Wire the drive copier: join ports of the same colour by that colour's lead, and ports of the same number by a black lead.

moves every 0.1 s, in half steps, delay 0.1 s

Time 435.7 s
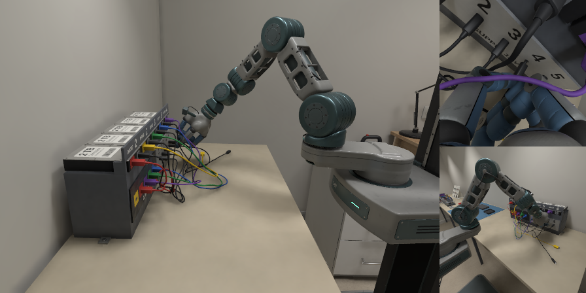C519 R465584501434575503504500600000t500495655i477500595m500509655r516500625e547487468

hold
hold
hold
R498500498
R494498497
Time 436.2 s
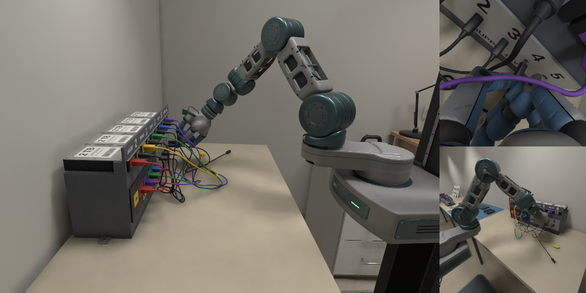C519 R465584501434575503504500600000t500495655i477500595m500509655r516500625e547487468

R488498497
R484500497
R476500494
R473500492
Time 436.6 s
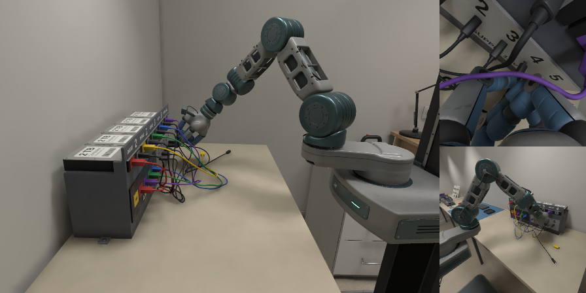C519 R464584501434575503504500600000t500495655i477500595m500509655r516500625e546487467

R477500492
hold
hold
R483500490
